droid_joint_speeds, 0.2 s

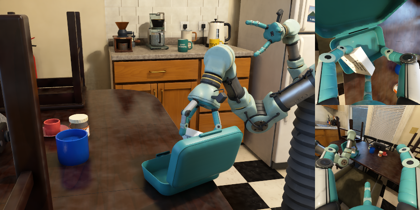R joints 36 27 3 132 -111 89 -105, 417 -94 360, 28 96 -7, 90 -29 -34, 142, tips 0 -82 147, 71 41 147, -71 41 147. L joints 43 0 38 117 10 -150 -111, 415 513 125, 9 50 -86, 14 85 51, 77, tips 0 44 147, 43 -22 147, -42 -22 147. Torso joints 304. Camera 55 1215 464, 54 -79 -30, -83 -56 0

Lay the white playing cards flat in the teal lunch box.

[0.00, 0.00, 0.00, 0.00, 0.00, 0.00, 0.00, 0.00, 0.000, 0.000, 0.000, 0.000, 0.000, 0.000, 0.000, 0.000, 0.000, 0.00, 0.00, 0.00, 0.00, -0.01, 0.01, -0.01, 0.56, 0.000, 0.000, 0.000, -0.018, 0.005, -0.010, 0.010, 0.003, -0.005, 0.000]
